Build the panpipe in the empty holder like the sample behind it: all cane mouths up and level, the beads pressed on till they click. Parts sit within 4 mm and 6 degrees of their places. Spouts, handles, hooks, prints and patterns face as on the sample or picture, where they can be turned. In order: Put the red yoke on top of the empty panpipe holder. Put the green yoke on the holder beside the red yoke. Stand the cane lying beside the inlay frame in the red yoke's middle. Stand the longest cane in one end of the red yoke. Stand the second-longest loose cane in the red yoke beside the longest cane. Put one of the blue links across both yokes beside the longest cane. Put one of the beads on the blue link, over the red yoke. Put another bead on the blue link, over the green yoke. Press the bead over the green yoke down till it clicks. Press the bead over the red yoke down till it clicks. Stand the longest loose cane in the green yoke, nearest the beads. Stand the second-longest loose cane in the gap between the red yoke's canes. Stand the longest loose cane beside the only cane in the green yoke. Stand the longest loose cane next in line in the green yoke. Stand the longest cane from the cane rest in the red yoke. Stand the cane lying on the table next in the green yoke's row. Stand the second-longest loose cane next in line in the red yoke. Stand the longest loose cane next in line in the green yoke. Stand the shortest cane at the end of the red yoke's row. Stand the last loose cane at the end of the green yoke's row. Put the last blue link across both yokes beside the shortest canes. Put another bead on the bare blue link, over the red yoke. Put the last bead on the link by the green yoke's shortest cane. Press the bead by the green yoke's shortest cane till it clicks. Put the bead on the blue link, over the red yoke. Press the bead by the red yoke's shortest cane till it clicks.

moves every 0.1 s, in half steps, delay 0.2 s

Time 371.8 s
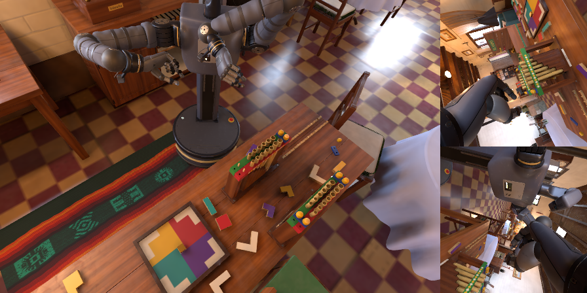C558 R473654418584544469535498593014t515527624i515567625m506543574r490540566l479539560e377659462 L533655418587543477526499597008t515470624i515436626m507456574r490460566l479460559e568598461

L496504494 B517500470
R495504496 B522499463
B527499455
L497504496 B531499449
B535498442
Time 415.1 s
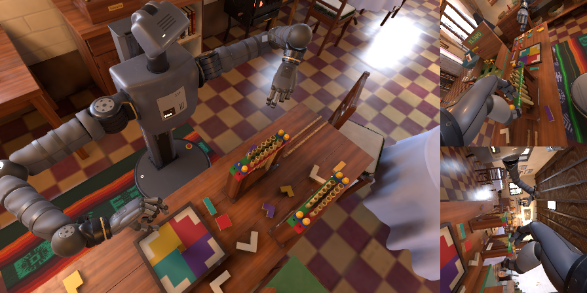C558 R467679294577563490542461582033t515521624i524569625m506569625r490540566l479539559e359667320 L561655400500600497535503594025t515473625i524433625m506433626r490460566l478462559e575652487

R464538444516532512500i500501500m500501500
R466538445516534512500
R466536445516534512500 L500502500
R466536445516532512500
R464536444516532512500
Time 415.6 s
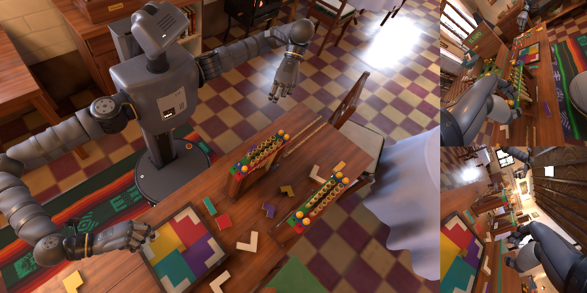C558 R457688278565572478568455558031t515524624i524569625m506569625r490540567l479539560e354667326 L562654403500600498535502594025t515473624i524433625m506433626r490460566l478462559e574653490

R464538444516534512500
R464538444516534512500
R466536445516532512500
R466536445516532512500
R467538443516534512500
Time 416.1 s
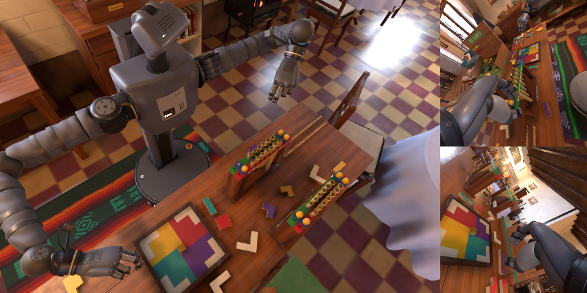C558 R447698263550583474586457527031t515524624i524569625m506570625r490540567l479539560e353667327 L562654403500600498535502594025t515473624i524433625m506433626r490460566l478462559e574653490

R467536443516534512500
R464536444516532512500
R465536442516532512500
R467538443516534512500
R465538442516534512500
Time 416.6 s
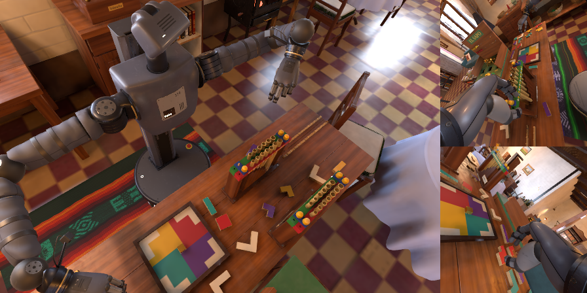C558 R437708248533591475593465493031t515524624i524569625m506570625r490540567l479539560e355667325 L562654403500600498535502594025t515473624i524433625m506433626r490460566l478462559e574653490

R465538442516532512500
R465538442516532512500
R465538442516534512500
R465538442516534512500e535500472 Le501500498
R465538442516532512500
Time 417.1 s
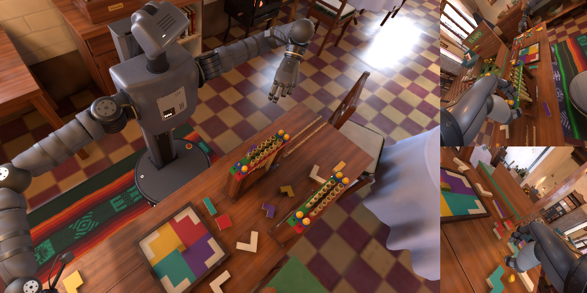C558 R427718233516597483589478461031t515524624i524569625m506570625r490540567l479539560e361669319 L562654403500600498535502594025t515473624i524433625m506433626r490460566l478462559e574653490

R466534440516532512500
R468536445515530511500
R472532452513526510500
R479524464509520509500
R487516476506514505500
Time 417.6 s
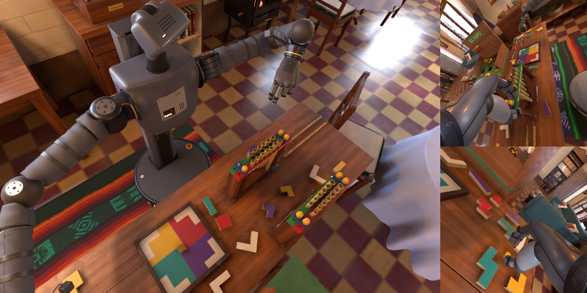C558 R417727219503600496575495434031t515524624i524569625m506570625r490540567l479539560e372671310 L562654403500600498535502594025t515473624i524433625m506433626r490460566l478462559e574654490

hold
hold
R500502500
hold
hold
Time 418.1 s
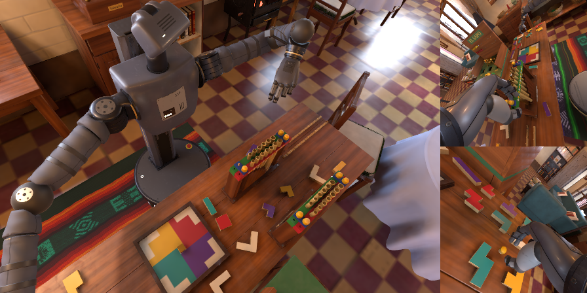C558 R414730215500600500570500428031t515524624i524569625m506570625r490540567l479539560e380672306 L562654403500600498535502594025t515473624i524433625m506433626r490460566l478462559e575654490

hold
hold
hold
R500504500
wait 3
R502508501
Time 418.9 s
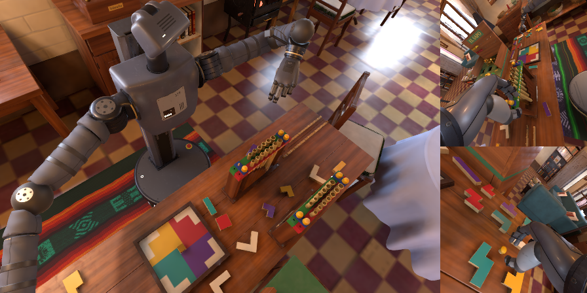C558 R414730214500600500570500428031t515524624i524569625m506570625r490540567l479539560e380672306 L562654403500600498535502594025t515473624i524433625m506433626r490460566l478462559e575654490

R506516501
R509530500499500502500
R508542497t500504500i500497500m500496500
R505544498i500496500
R503538499t499504500i500496500m500495500
R500526500t499504500i500496500m500495500
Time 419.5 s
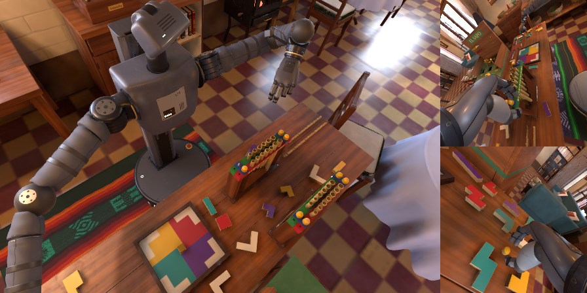C558 R416735214500600500570500428029t516525624i524569625m506569625r490540567l479539560e381674306 L562654403500600498535502594025t515473624i524433625m506433626r490460566l478462559e575654490

R500514500t500504500i500496500m500495500
Rt500504500i500496500m500495500
R500504500t500504500i500495500m500495500
Rt500504500i500495500m500495500
Rt500501500i500499500m500499500
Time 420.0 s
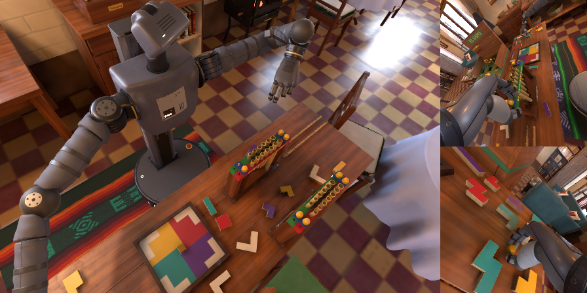C558 R416741214500600500570500428016t515531624i524562625m506561625r490540567l479539560e383676305 L562654403500600498535502594025t515473625i524433625m506433626r490460566l478462559e575654490

Rt501506498i499499499m500498498r500500499l500500499
Rt501511496i499497498m500497497r500500497l500500497
Rt501512496i499495498m500496498
R500498500m500495498r500500497l501500497
R500488500r500500497
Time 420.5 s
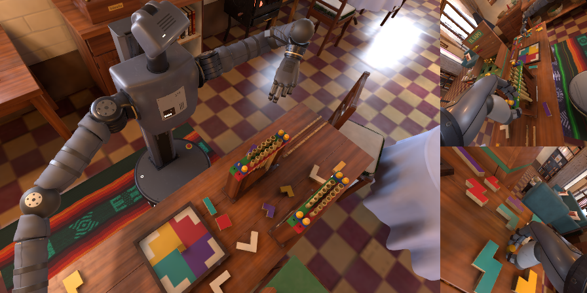C558 R416741214500600500570500428013t515532624i524561625m506559625r490540565l479539558e383676305 L562654403500600498535502594025t515473625i524433625m506433626r490460566l478462559e575654490

R503472504500498500500i499494498r500500497l500500498
R508462511500496500500r500500497l500500498
R521456525500490500500
R535456543500482500500r500501497l500501498
R550458559500474500500
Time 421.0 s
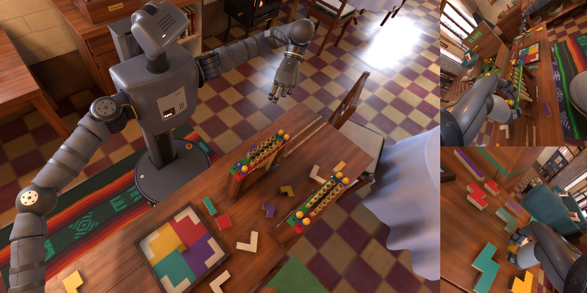C558 R417736215500600500571500429012t515533624i524561625m507559625r490540561l479539555e381674306 L562654403500600498535502594025t515473624i524433625m506433626r490460566l478462559e575654490

R561462573501468498500
R568462578501466498500r500501498l500501498
R567464580500466500500
R567464580502464501500
R567464580503464499500r499501499l500501500
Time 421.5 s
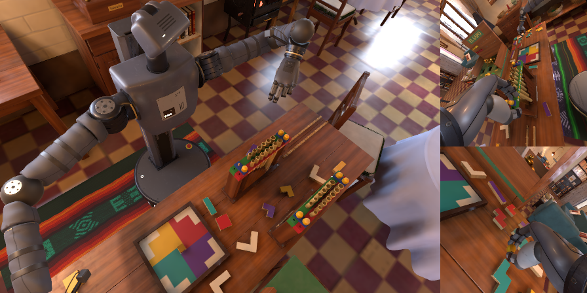C558 R431724231500600499585500448012t515533624i524560625m507559625r490541557l479541552e372670311 L562654403500600498535502594025t515473624i524433625m506433626r490460566l478462559e575654490

R568464578503464499500e501486498
R568466578501466498500
R569466579500466500500
R567464580502466501500
R568464578503466499500
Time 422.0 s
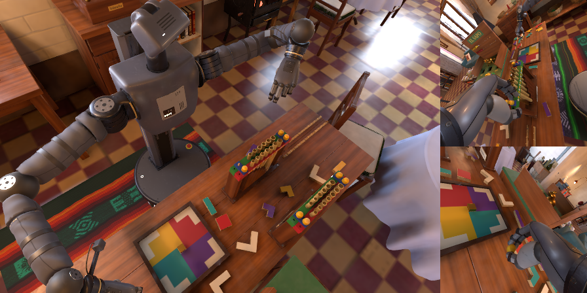C558 R449714252500600499597500478012t515533624i524560625m507559625r490542556l478542551e370667311 L562654403500600498535502594025t515473624i524433625m506433626r490460566l478462559e574653490

R568464578501466498500
R568464578500464500500e533484482 Le499498497
R567464580502464501500
R567464580502466501500
R567464580500466500500
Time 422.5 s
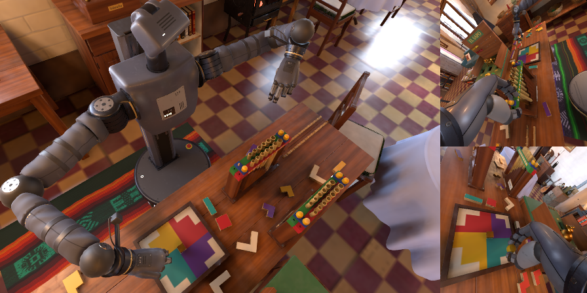C558 R467704273500600499600500510012t515533624i524560625m507559625r490542556l478542551e377665308 L562654403500600498535502594025t515473624i524433625m506433626r490460566l478462559e574653490

R568464578501466498500
R568464578501466498500
R567466580502466501500
R567466580500466500500
R568464578500466500500e578470488
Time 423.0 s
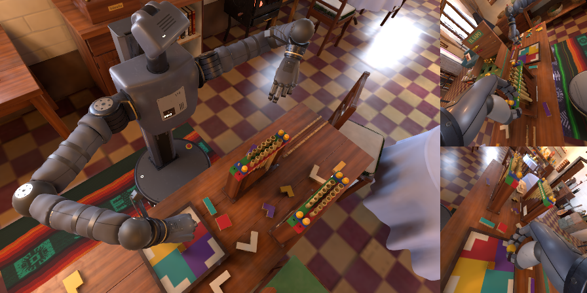C558 R485694293500600500591500541012t515533624i524560625m507559625r490542556l478542551e390661302 L562654403500600498535502594025t515473625i524433625m506433626r490460566l478462559e574653490

R568464578501466498500
R567464580503466499500
R567466580502464501500
R568464578500466500500
R568466578500466500500
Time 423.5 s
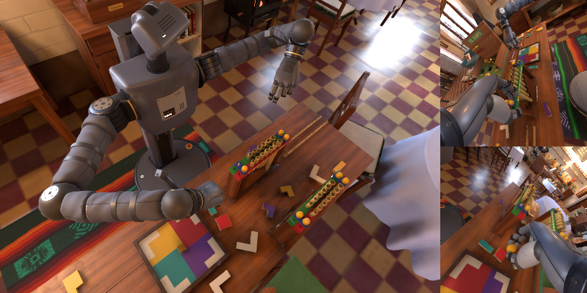C558 R504684314500600500574500567012t515533624i524560625m507559625r490542556l478542551e412655299 L562654403500600498535502594025t515473624i524433625m506433626r490460566l478462559e574653490

R565470579501466498500
R564478576501466498500
R558494569500470500500
R551508561500474500500
R537516544500482500500
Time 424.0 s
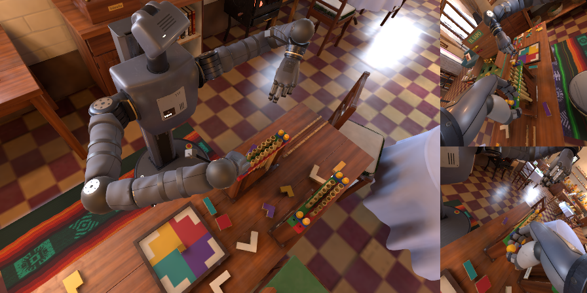C558 R522675335500600500549500587012t515533624i524560625m507559625r490542556l478542551e438650303 L562654403500600498535502594025t515473624i524433625m506433626r490460566l478462559e574653490

R523516526501488498500
R508512511
Rt500509498r500501500
hold
hold
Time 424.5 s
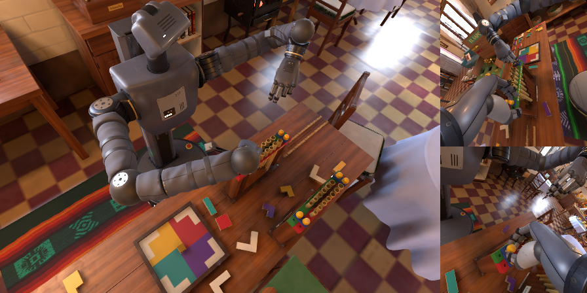C558 R531678345500600500535500594012t515533624i524560625m507559625r490542556l478542551e451651307 L562654403500600498535502594025t515473624i524433625m506433626r490460566l478462559e574653490

R502502496
R502504492502500501500
R502504490504500502500
R502504490504500502500
hold
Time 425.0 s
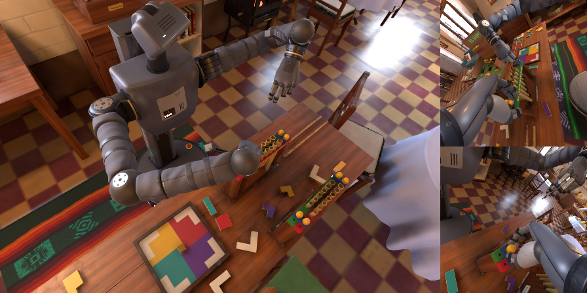C558 R531678344500600501535499594012t515533624i524560625m507559625r490543556l478542551e451651307 L562654403500600498535502594025t515473624i524433625m506433626r490460566l478462559e574653490

R499502497
hold
hold
R498502504502500501500
R499502506504500502500
R498502508505500504500
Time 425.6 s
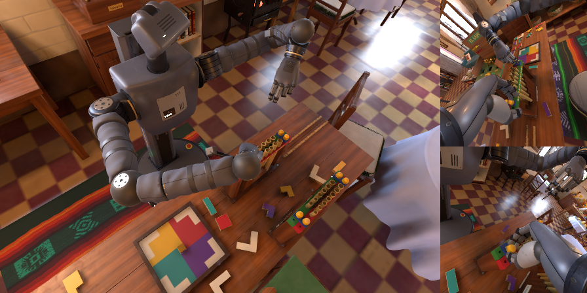C558 R531678343499600502535498594012t515533624i524560625m507559625r490543556l478542551e451652307 L562654403500600498535502594025t515473625i524433625m506433626r490460566l478462559e574653490

R498500508
R498502504502500501500
hold
R500502500
hold
